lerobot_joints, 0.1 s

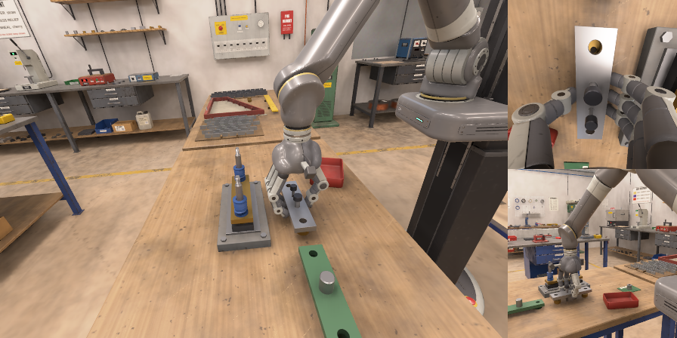R joints -34 41 -2 97 -11 49 10, 547 313 891, 0 0 -100, 99 16 0, 44, tips 0 -35 175, 30 32 178, 0 32 178, -30 32 178. Torso joints 783. Camera 591 803 1261, 10 -87 -48, -99 -8 -7
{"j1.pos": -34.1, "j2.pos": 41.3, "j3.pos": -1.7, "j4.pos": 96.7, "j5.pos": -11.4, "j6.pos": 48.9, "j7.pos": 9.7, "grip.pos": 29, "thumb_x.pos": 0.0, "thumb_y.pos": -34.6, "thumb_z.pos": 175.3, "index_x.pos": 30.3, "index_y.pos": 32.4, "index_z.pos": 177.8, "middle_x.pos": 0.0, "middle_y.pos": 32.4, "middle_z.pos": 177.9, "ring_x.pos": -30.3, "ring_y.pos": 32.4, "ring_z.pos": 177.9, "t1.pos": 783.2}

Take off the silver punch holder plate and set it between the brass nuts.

{"j1.pos": -34.2, "j2.pos": 41.8, "j3.pos": -1.6, "j4.pos": 96.9, "j5.pos": -11.1, "j6.pos": 47.7, "j7.pos": 10.1, "grip.pos": 19, "thumb_x.pos": 0.0, "thumb_y.pos": -6.8, "thumb_z.pos": 166.0, "index_x.pos": 30.3, "index_y.pos": 17.0, "index_z.pos": 173.9, "middle_x.pos": 0.0, "middle_y.pos": 17.0, "middle_z.pos": 174.0, "ring_x.pos": -30.3, "ring_y.pos": 17.0, "ring_z.pos": 173.9, "t1.pos": 783.5}
